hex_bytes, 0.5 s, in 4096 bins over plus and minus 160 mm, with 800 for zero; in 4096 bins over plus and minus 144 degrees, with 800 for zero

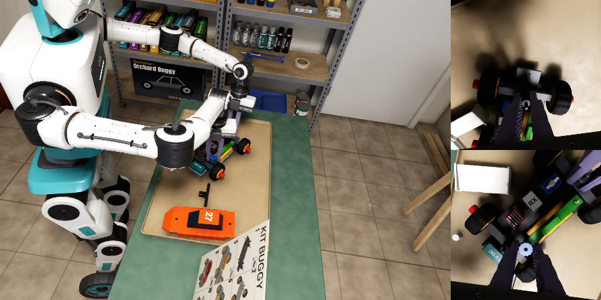R 35 831 764, 0 100 0, 100 0 3, 27. L 100 837 896, -7 97 -25, 96 0 -28, 14. Base. Camera 901, 7 72 69, 100 -9 0

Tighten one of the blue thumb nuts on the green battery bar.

7FB7FC8017FE80046BCA0800800800800800800FFF800800800
